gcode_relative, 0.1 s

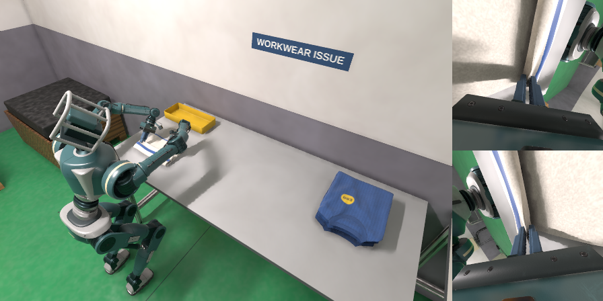R 440 -94 839, -72 0 -69, 69 -1 -72, 8. L 436 161 836, -70 -1 -72, -72 -1 70, 8. Base. Camera -340 -1067 1923, 62 43 -66, 58 -82 0

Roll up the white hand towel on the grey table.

T1 G91 G1 X0.3 Y0.3 Z-0.3 A0.1 B0.1 C-0.1 S6.9
T2 G91 G1 X0.5 Y0.1 Z-0.2 A0.0 B0.0 C0.0 S5.2
